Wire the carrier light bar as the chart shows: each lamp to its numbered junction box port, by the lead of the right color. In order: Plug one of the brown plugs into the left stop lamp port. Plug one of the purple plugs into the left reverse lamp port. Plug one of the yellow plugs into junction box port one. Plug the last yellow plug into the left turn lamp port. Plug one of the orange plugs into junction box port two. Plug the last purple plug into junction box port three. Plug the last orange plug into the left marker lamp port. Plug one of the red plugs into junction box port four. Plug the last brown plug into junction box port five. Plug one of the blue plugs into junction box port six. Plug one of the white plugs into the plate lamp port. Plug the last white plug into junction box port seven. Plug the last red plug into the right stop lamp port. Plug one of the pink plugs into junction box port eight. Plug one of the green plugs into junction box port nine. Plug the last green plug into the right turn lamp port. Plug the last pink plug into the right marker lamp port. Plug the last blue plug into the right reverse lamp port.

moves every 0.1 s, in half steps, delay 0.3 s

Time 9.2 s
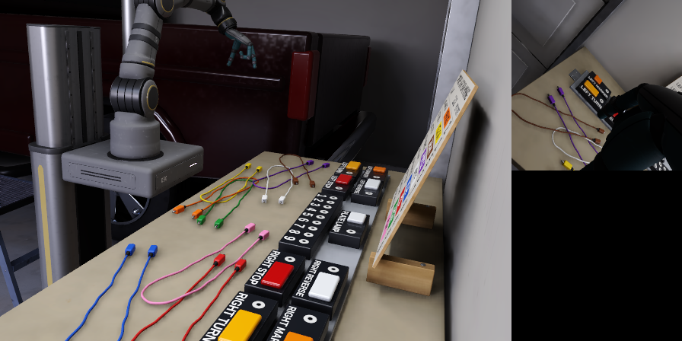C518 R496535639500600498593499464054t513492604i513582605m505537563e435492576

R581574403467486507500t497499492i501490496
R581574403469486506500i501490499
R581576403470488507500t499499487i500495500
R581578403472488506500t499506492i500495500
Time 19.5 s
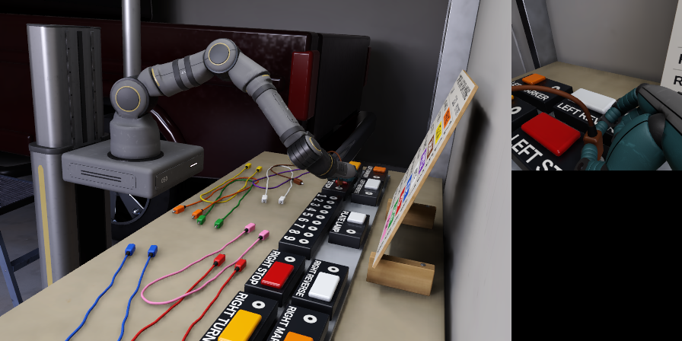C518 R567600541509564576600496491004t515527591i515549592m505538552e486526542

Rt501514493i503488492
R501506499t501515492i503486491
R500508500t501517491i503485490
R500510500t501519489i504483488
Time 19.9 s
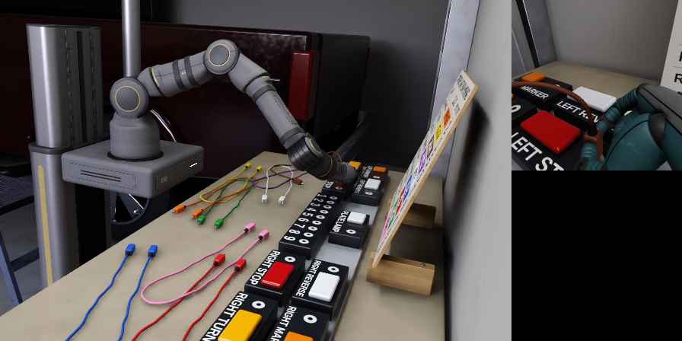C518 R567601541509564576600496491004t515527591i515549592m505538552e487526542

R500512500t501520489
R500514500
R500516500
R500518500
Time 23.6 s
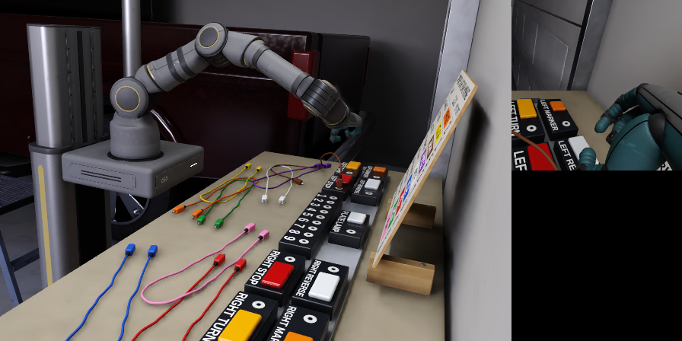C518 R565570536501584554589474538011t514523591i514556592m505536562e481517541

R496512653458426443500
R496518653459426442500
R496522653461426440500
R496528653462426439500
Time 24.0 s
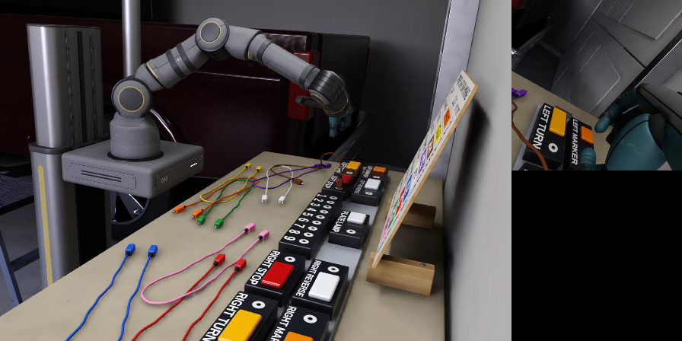C518 R565571558510594533557467575011t514523591i514556592m505536562e480514551

R495534651464428438500
R495542646466428438500
R495548637471430439500
R497550622475436443500
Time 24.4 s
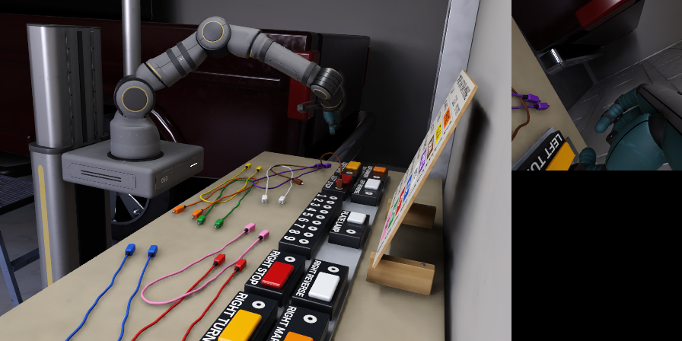C518 R566575582530593520513475596011t514523591i514556592m505536562e479513560

R495552606479442448500
R497552588483450452500
R497556574486456458500
R498570561489462463500
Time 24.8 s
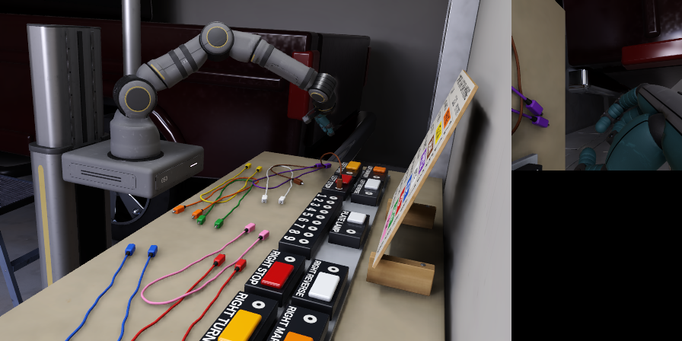C518 R567582603551583520472494596011t514523591i514556592m505536562e479516569

R497584551490468470500
R497590537493478479500
R498584524496486487500
R497560511
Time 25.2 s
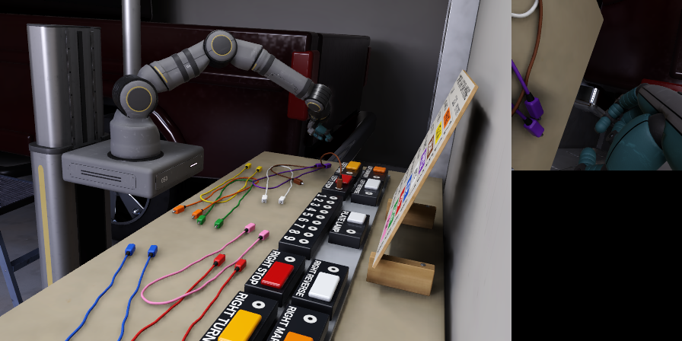C518 R567591615563572527450511586011t514523591i514556592m505536562e480521573

R499534504
hold
hold
hold
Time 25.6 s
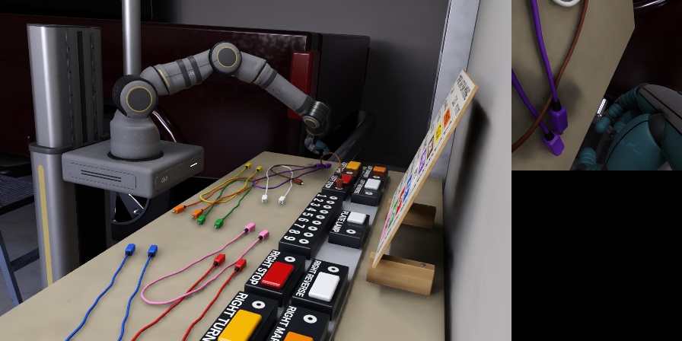C518 R567603620566569531444517581011t514523591i514556592m505536562e483528575

hold
R493510496506500506500
R486520494511500511500
R487530493518500518500
R493534493521500521500
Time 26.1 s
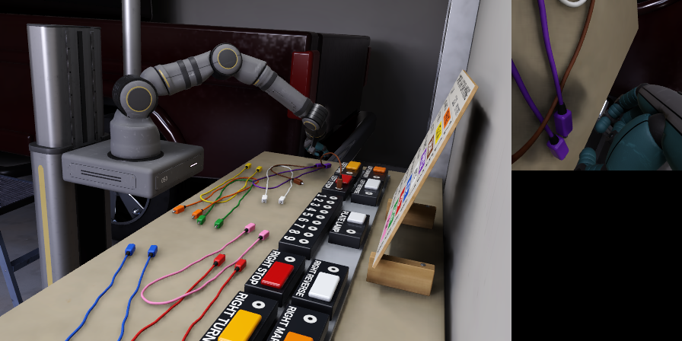C518 R567605620566569531444517581011t514523591i514556592m505536562e484529575

R499538493518500518500
R500540494
R500530497
R500518497
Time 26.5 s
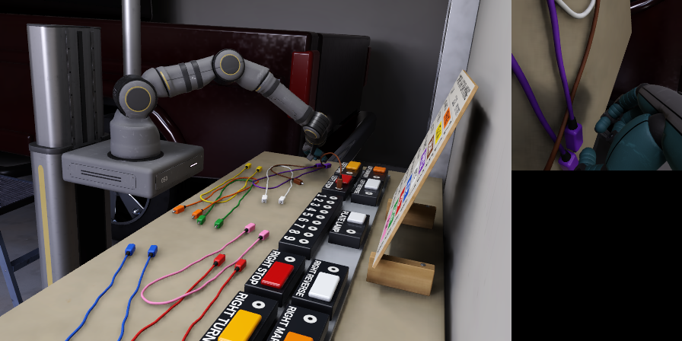C518 R565609619560571537443505582011t514523591i514556592m505536562e486532573

hold
hold
Rt501499500
hold
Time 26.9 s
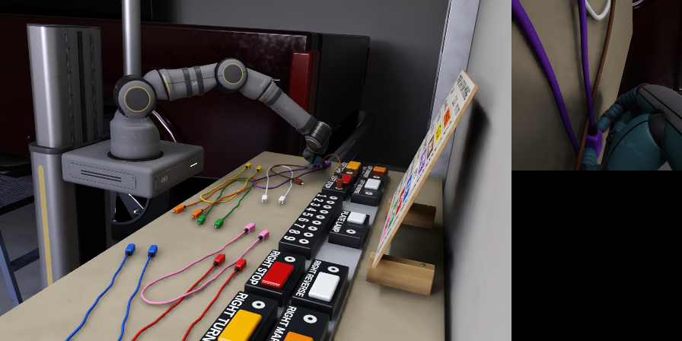C518 R565614619557572540443500582010t514523591i514556592m505536562e488538572

Rt501502500i500497500
Rt502504501i501494500
hold
Ri501494499
Rt501503500i500494500
Ri500499500
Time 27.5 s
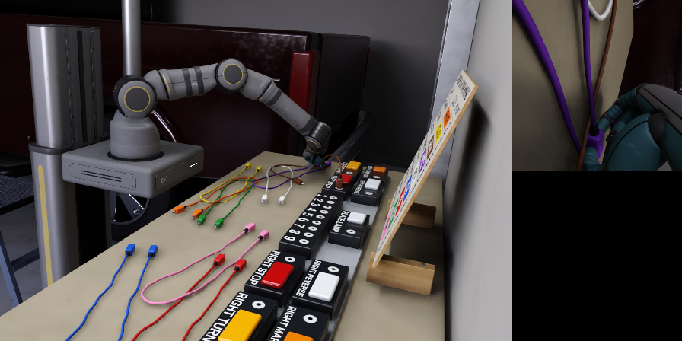C518 R565614619557572540443500582008t513524590i515553592m505536562e488538572

Rt501503498i501496498
Rt502511495i502488493m500500498
Rt503518490i504483488m500500497
Rt503519490i503482487
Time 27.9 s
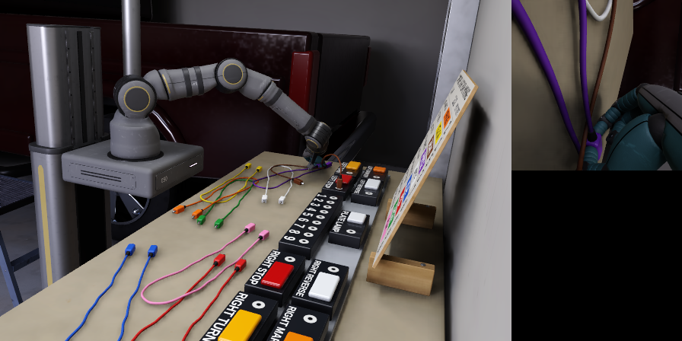C518 R565614619557572540443500582005t513525591i515550593m505536562e488538572

Rm500500497
R499500499t504519490m500500497
Ri504482487
Ri504481487m500500497
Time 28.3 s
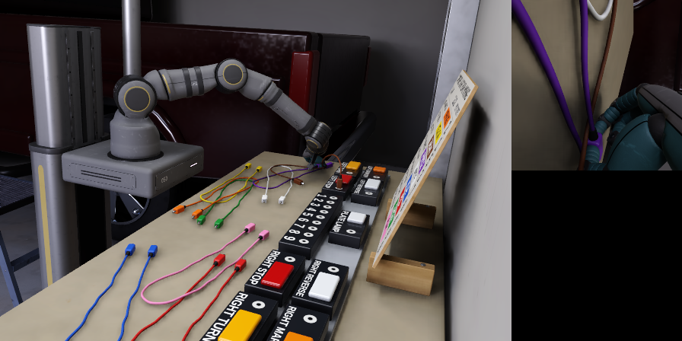C518 R565614619557572540443500582003t513526590i516548592m505536559e488538572

hold
hold
R500478500t504520489m500500498
R499452499500502500500
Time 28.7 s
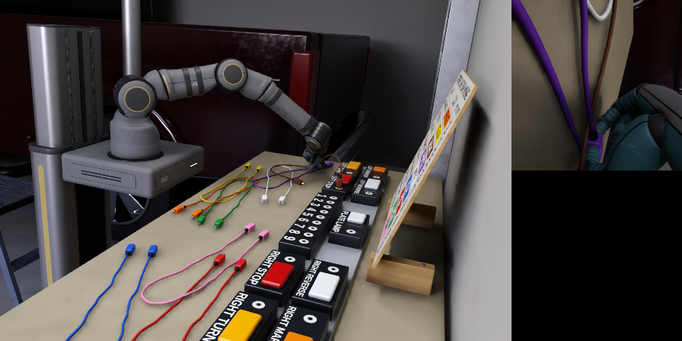C518 R565614619557572540443500582003t513526590i515548593m505536556e488538572

R500412494500504503500
R501382487501510507500
R504372476503522517500i505480485m500501499
R507378465506536525500
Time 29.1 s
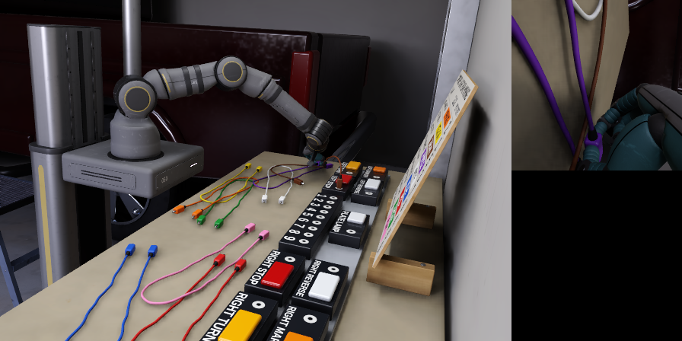C518 R565610619557572539444500583003t513527590i515548593m505536554e488537572

R510390448508550537500
R514400432513560547500
R519410411517570554500
R523418395521576558500
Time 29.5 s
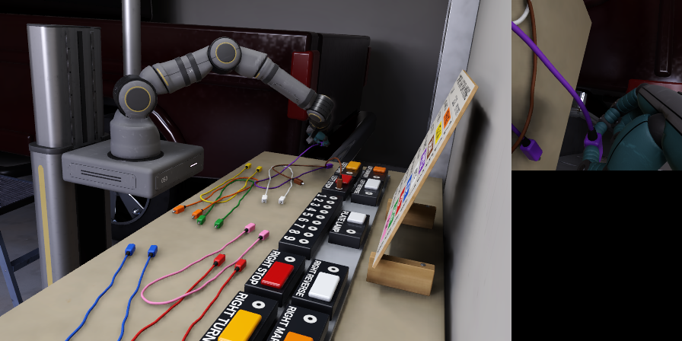C518 R566592615555576534455494589003t513527590i515548593m505537553e483525571

R526430381524582561500
R527442371528584562500
R527456366532586561500
R528468360535586558500
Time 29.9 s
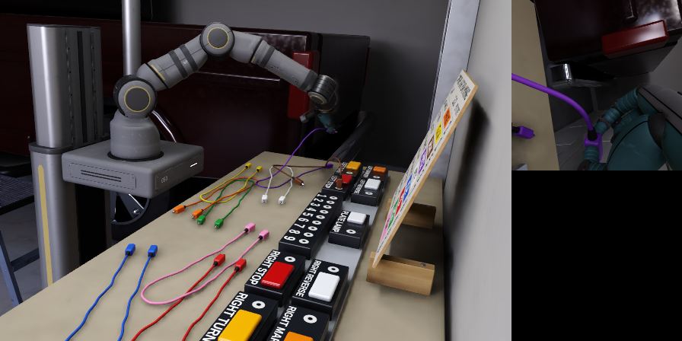C518 R568578601543588523494478597003t513527591i515548593m505537553e479516567

R528482357538586555500
R529492356541586555500
R529502356544586553500
R529514359546586550500
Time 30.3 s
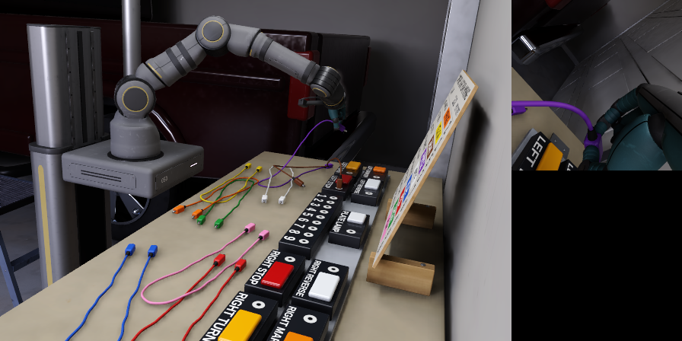C518 R571572581523594523545468583003t513527591i515548593m505537553e478512562

R526526362548586545500
R526538367548584543500
R522546380548578537500
R519550394545570531500e520532472
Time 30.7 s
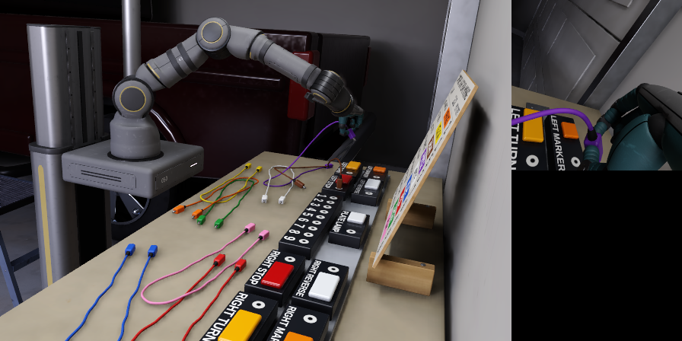C518 R575572560511592538585471545003t513527591i515548593m505537553e480513555

R515554412539562526500
R512556427535554521500
R510566439532548519500
R509574446530544516500
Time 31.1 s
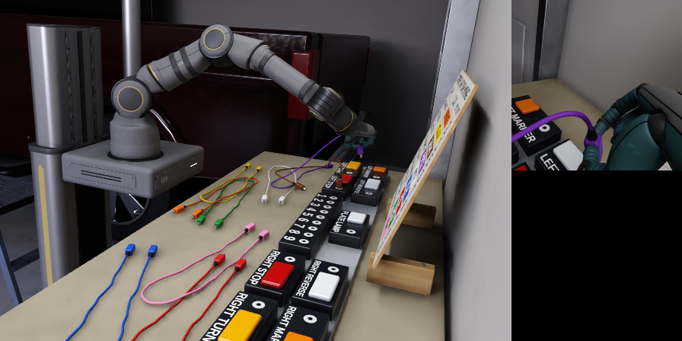C518 R578579542513582556599484500003t513527591i515548593m505537553e483518549

R507578456523534511500
R506572466516522507500
R503552480507512504500
R500530489
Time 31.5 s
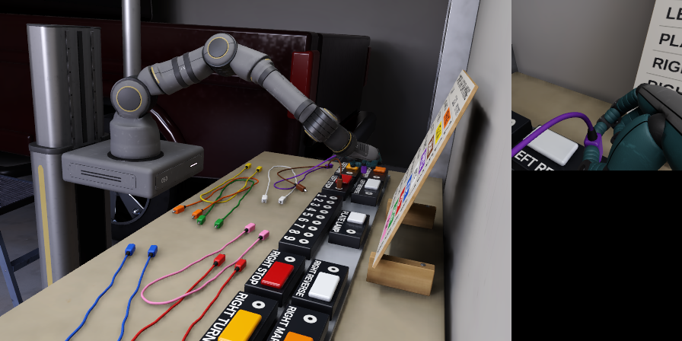C518 R580589532521573565596496473003t513527591i515548593m505537553e485523545

hold
hold
hold
hold
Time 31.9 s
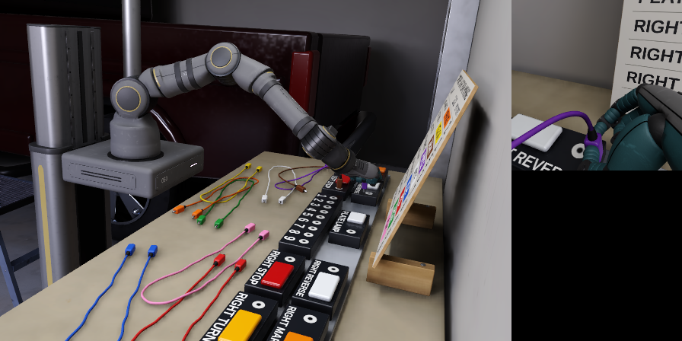C518 R581597529524570567594500466003t513527591i515548593m505537553e487528543

R500498500
hold
R501498501501500499500
R510498510503500497500
R520500520504500493500
R523504526506500492500
R521506524507500490500
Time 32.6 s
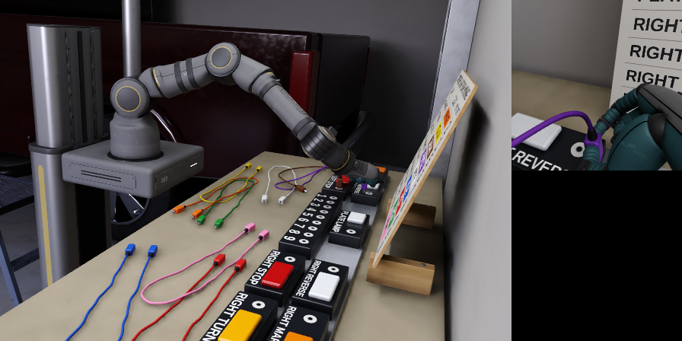C518 R581597529524570567594500466003t513527591i515548593m505537553e487528543

R514506514506500492500
R507506507
R504508501
R503510500
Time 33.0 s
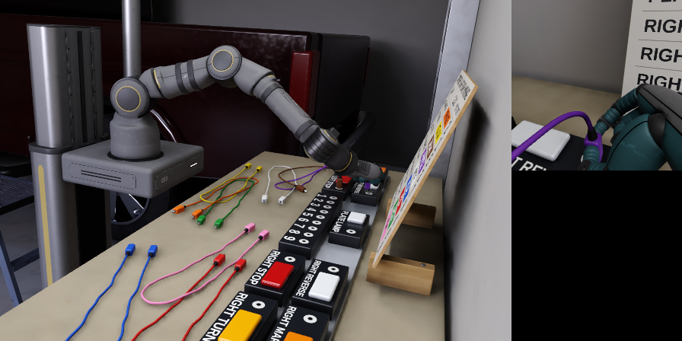C518 R584598533527568569594498466003t513527590i515548593m505537553e488530543

R503510497
R503510497
R503510497
R501512499
